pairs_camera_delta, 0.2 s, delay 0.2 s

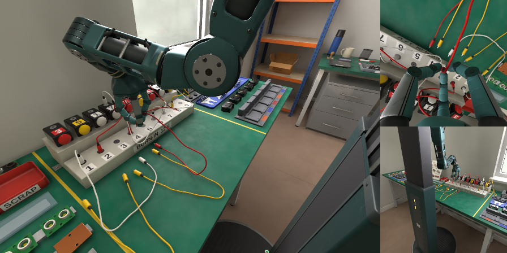R -158 -20 530, 4 81 58, -57 50 -66, 11, tips 0 -13 152, 12 7 152, -12 7 152. Base. Camera 442, 2 -82 -58

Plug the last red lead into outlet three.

position x=-31 y=+7 z=-22 rotation rx=-0.4 ry=-5.5 rz=-4.8 grip=-11 thumb thumb_x=+0 thumb_y=+3 thumb_z=-1 index index_x=-5 index_y=-3 index_z=-2 middle middle_x=+4 middle_y=-2 middle_z=-2 | base forward=+0 left=+0 turn_left=+0.0
